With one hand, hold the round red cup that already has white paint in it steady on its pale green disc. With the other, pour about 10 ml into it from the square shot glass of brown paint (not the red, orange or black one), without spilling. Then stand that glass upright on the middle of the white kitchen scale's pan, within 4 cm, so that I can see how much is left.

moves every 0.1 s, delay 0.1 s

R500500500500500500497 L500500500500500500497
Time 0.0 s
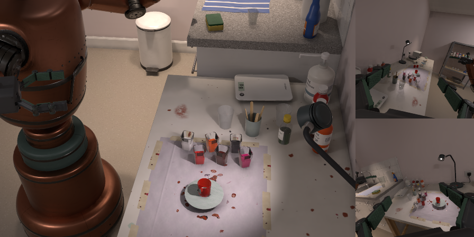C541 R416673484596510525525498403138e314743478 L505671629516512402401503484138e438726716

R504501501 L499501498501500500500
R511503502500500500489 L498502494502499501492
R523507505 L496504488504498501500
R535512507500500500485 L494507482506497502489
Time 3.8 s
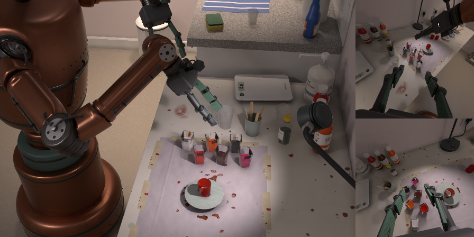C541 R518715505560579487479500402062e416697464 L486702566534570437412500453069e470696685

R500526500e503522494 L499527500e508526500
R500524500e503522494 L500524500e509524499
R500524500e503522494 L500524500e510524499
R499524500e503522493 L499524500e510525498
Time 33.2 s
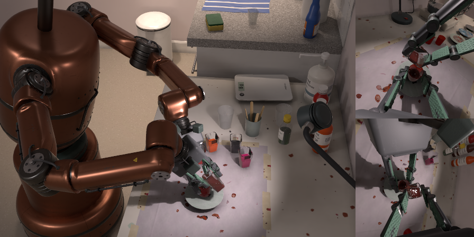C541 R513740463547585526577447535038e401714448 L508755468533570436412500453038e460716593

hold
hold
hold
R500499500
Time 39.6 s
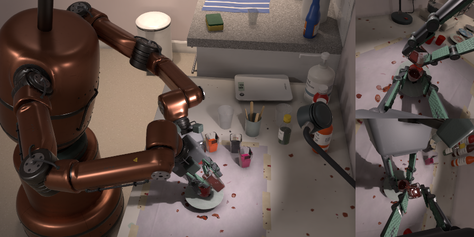C541 R513740463547585526577447535038e401714448 L508755468533570436412500453038e460716593

hold
hold
hold
hold
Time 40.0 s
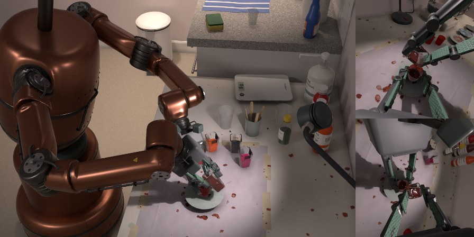C541 R513740463547585526577447535038e401714448 L508755468533570436412500453038e460716593

hold
hold
hold
hold
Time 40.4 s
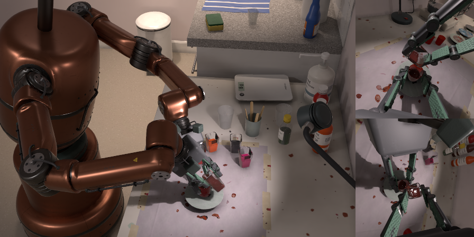C541 R513740463547585526577447535038e401714448 L508755468533570436412500453038e460716593

hold
hold
L500500501500500500525
hold
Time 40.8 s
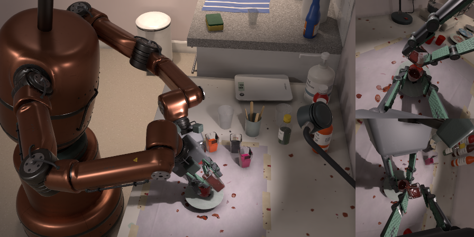C541 R513740463547585526577447535038e401714448 L508755468533570436412500453038e460716593

hold
hold
hold
hold
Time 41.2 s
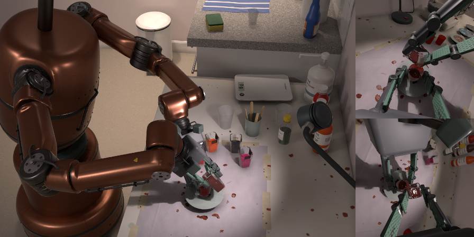C541 R513740463547585526577447535038e401714448 L508755468533570437412500453059e461717593

hold
hold
hold
R501494500500501500500 L498495504
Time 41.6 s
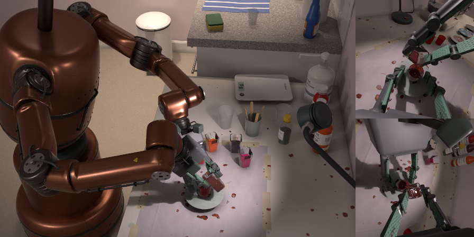C541 R513740463547585526577447535038e401714448 L508755468533570436412500453064e461717593

R503486500501503500500 L495489509
R507474504504507501500 L491479519
R511464511506511502500 L486470528
R517463524508515503500 L484463537
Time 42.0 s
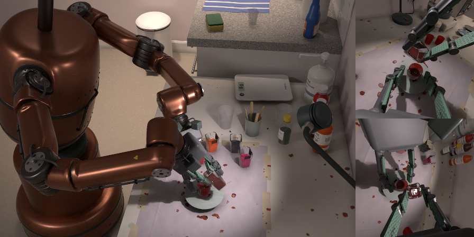C541 R514736463547584526578446532038e402713448 L507752470534570436412500453064e464717597

R520470538509518503500 L482459543500500500500e527494540
R522479549510520503500 L482460549
R521484553511520503500 L483462553500499501500
R521486553511520503500 L485467556
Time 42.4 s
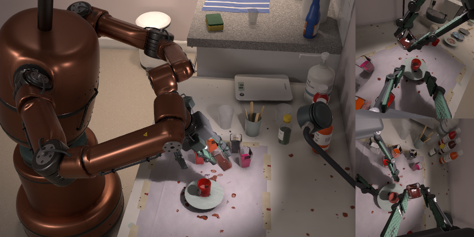C541 R520725474549584525585448509038e411709452 L501739484534569436412500453064e473715611

R522488554512519503500 L487471559500498501500
R523489554511519503500 L489476561
R523490554511520503500 L491480564500498500500
R523491554511520503500 L493484565
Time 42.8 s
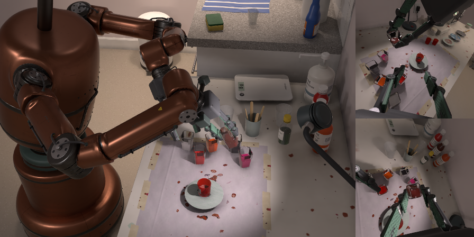C541 R528721493550583525586453482038e420708457 L495728504536568436413500451064e481713628

R524493554512520503500 L495488566501498500500
R524494554512519503500 L495488566
R525495554511520503500 L496490566501498501500
R525496554511520503500 L496489566
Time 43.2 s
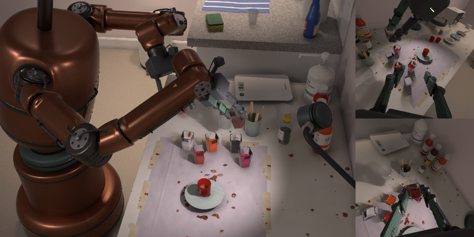C541 R536719513552582523581461455038e432706465 L492723527538568437414500449064e485713647

R525498554511520503500 L496490566500498501500
R525499553511519503500 L495489566500498500500e497503555
R525499552511519503500 L495489566
R525499553511520503500 L495489566501498500500
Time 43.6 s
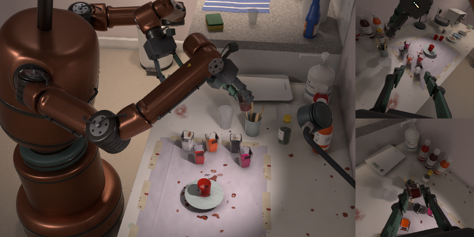C541 R544718532553582521569473432038e443704477 L490720550539567437415500447064e484713668

R525499553511520503500 L496489566501498500500
R525499553511520503500 L496489566501498500500
R525499553511520503500 L496490566500498500500
R526499554510519503500 L496489566
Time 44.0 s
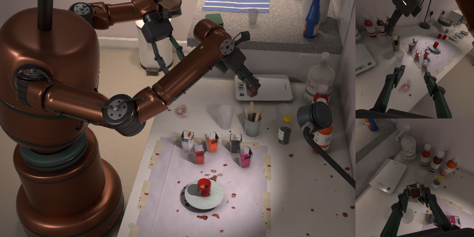C541 R551718549554582519554485417038e454702492 L488717571540567438416500446064e480714688

R527500556510518502500 L495489566500498501500
R527503557507513501500 L495489562
R527509558505508500500 L496491557500498500500
R526519555 L497492549
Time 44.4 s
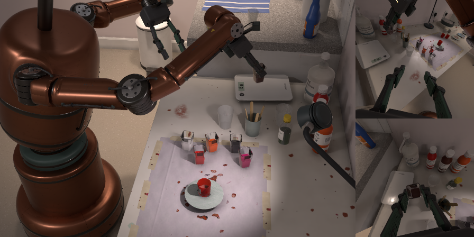C541 R562718571554582517532499405038e461698512 L486713596542567439418500443064e468714710

R525528552 L497493541
R522535544 L497494531
R518539536500500499500 L498496522
R514537527 L499497513501499500500
